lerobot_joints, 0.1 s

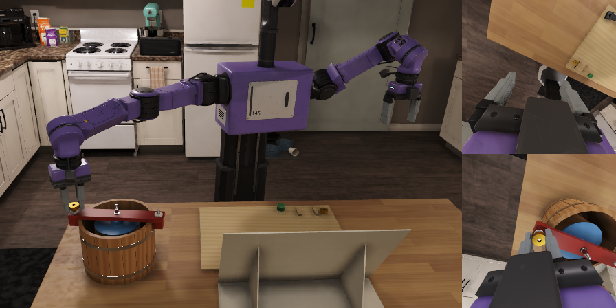R joints 94 63 85 23 55 113 -89, 458 -696 1063, -2 -2 -100, -20 98 -1, 27. L joints 151 48 45 97 -17 -114 71, 480 325 1220, 0 0 -100, 0 -100 0, 94. Torso joints 814. Base. Camera 1563 -664 1695, -85 32 -41, 34 94 3
{"right_j1.pos": 94.4, "right_j2.pos": 63.2, "right_j3.pos": 84.7, "right_j4.pos": 23.1, "right_j5.pos": 54.6, "right_j6.pos": 113.4, "right_j7.pos": -89.0, "right_grip.pos": 29, "left_j1.pos": 151.1, "left_j2.pos": 48.3, "left_j3.pos": 44.7, "left_j4.pos": 96.9, "left_j5.pos": -17.4, "left_j6.pos": -114.2, "left_j7.pos": 71.3, "left_grip.pos": 100, "t1.pos": 813.6, "forward.pos": 0.0, "left.pos": 0.0, "turn_left.pos": 0.0}

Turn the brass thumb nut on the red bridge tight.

{"right_j1.pos": 93.6, "right_j2.pos": 62.7, "right_j3.pos": 86.3, "right_j4.pos": 21.3, "right_j5.pos": 53.7, "right_j6.pos": 114.4, "right_j7.pos": -53.0, "right_grip.pos": 22, "left_j1.pos": 151.0, "left_j2.pos": 48.3, "left_j3.pos": 44.7, "left_j4.pos": 96.8, "left_j5.pos": -17.4, "left_j6.pos": -114.2, "left_j7.pos": 71.2, "left_grip.pos": 100, "t1.pos": 813.4, "forward.pos": 0.0, "left.pos": 0.0, "turn_left.pos": 0.0}
